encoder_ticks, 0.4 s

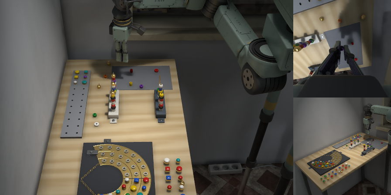R joints 77 105 -81 94 -75 97 -147, 688 -250 911, 1 -1 -100, -25 -97 1, 8. Torso joints 581. Camera 652 953 1731, -4 -76 -65, -100 3 2
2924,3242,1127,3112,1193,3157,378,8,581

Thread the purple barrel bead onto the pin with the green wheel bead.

3011,3258,1217,3317,1271,3178,422,0,581
